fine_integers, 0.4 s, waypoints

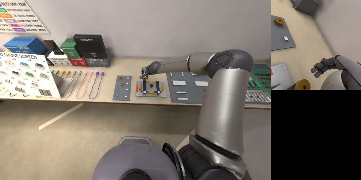R 582 -51 63, 0 0 -100, 94 35 0, 33, tips 3 18 103, 20 65 105, 6 64 105, -8 34 55. Base. Head 2 58. Camera 121 0 598, 53 2 -85, 4 -100 0
58218,-5123,6281,17897,25782,-36,3349,326,1846,10343,2013,6463,10543,558,6446,10542,-816,3389,5526,0,0,0,427,10101

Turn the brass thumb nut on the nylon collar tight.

56211,-5009,6081,17938,25826,-46,3505,1430,1486,10464,1962,6232,10534,558,6221,10483,-814,3389,5536,-11,30,4,434,10097
